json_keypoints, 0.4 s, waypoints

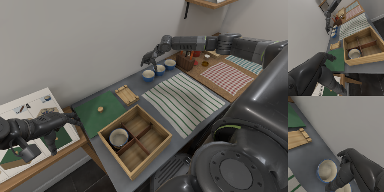R 628 -195 103, -1 0 -100, 95 31 -1, 72, tips 15 -12 123, 15 105 124, 6 44 74, -10 40 66, -22 39 59. L 398 397 242, 0 -1 -100, -42 91 -1, 96, tips 15 12 123, 24 -105 125, 6 -107 125, -10 -40 66, -22 -39 60. Base. Camera 60 329 692, 50 -42 -75, -66 -75 -2
{"right": {"points": [629.3, -195.4, 222.7, 584.6, -209.3, 103.0, 672.0, -181.1, 102.4], "thumb": [15.1, -12.3, 122.6], "index": [15.1, 105.3, 123.8], "middle": [6.2, 43.7, 74.0], "ring": [-9.8, 40.4, 66.0], "little": [-21.6, 38.8, 59.4]}, "left": {"points": [398.5, 398.1, 362.2, 374.2, 449.6, 241.7, 422.5, 344.2, 242.7], "thumb": [14.7, 12.1, 123.0], "index": [23.7, -105.0, 124.6], "middle": [6.1, -106.6, 125.1], "ring": [-9.7, -40.3, 66.0], "little": [-21.7, -39.1, 59.7]}, "base": [0.0, 0.0, 0.000]}

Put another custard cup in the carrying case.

{"right": {"points": [631.8, -195.2, 163.8, 588.4, -209.1, 43.7, 675.9, -181.6, 43.9], "thumb": [15.2, -11.6, 122.5], "index": [15.7, 105.7, 124.2], "middle": [6.2, 43.7, 74.1], "ring": [-9.8, 40.4, 66.2], "little": [-21.4, 38.8, 59.5]}, "left": {"points": [398.1, 398.2, 362.5, 373.9, 449.7, 242.0, 422.2, 344.3, 243.0], "thumb": [14.8, 12.2, 123.3], "index": [23.9, -106.3, 124.4], "middle": [6.4, -105.9, 125.4], "ring": [-9.7, -40.5, 66.6], "little": [-21.3, -38.6, 60.1]}, "base": [-0.1, 0.1, 0.000]}
